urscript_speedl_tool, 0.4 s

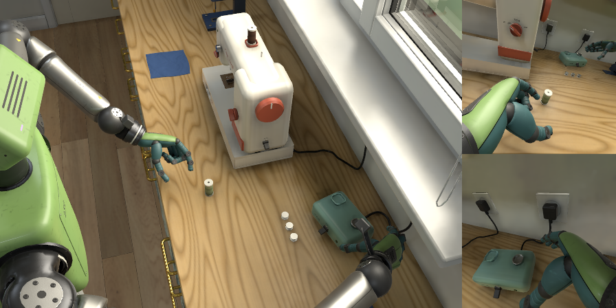R 327 1052 657, -25 72 65, 94 1 35, 96, tips 15 -18 119, 21 112 121, 4 112 122, -13 113 118, -28 110 98. L -144 1066 877, 39 65 -65, -86 0 -51, 38, tips 15 -10 124, 15 -83 125, 6 -44 74, -10 -40 66, -21 -39 59. Camera 1144, 0 75 66, 100 0 0

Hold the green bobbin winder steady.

speedl(in_tool([0.004, 0.009, 0.035, 0.00, 0.00, 0.00]), a=5) # right
rq_move(0) # right
set_thumb([0.000, 0.000, 0.000]) # right
set_index([0.000, 0.000, 0.000]) # right
set_middle([0.000, 0.000, 0.000]) # right
set_ring([0.000, 0.000, 0.000]) # right
set_little([0.000, 0.000, 0.000]) # right
speedl(in_tool([0.001, -0.037, 0.005, 0.00, 0.00, 0.00]), a=5) # left
rq_move(173) # left
set_thumb([0.001, -0.013, 0.000]) # left
set_index([0.000, 0.012, 0.000]) # left
set_middle([0.000, 0.000, 0.000]) # left
set_ring([0.000, 0.000, 0.000]) # left
set_little([0.000, 0.000, 0.000]) # left
